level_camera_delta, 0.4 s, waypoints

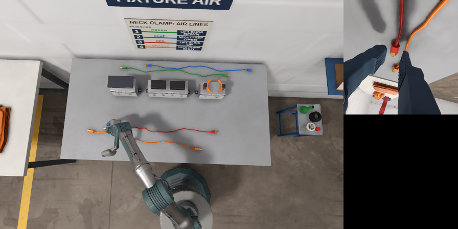R -375 1264 114, -52 85 5, -4 4 -100, 28. Base. Camera 1310, 0 99 17, 100 0 0

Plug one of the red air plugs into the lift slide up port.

R484528506500498500500
